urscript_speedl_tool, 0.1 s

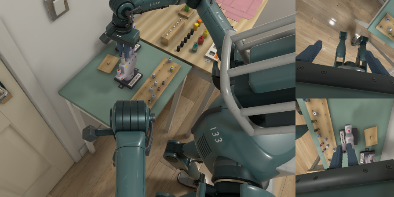R -57 652 622, 0 100 1, -90 0 44, 13. L -11 567 189, 0 100 0, 25 0 97, 110. Base. Camera 877, 5 84 54, 100 -5 0

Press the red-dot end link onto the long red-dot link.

speedl(in_tool([0.042, 0.046, 0.122, -0.01, 0.02, 0.31]), a=5) # right
rq_move(255) # right
speedl(in_tool([0.000, 0.000, 0.000, 0.00, 0.00, 0.00]), a=5) # left
rq_move(0) # left
set_base([0.000, 0.000, 0.00])
